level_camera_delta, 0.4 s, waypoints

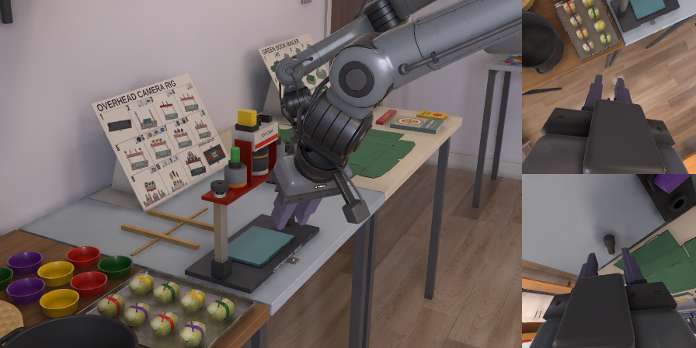R 156 644 1740, 28 95 11, -39 1 92, 46. L 44 404 895, -24 83 51, 90 0 43, 25. Base. Camera 1480, 0 35 93, 100 0 0

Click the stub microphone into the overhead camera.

R503538505501500500500 L500500500 B500500500
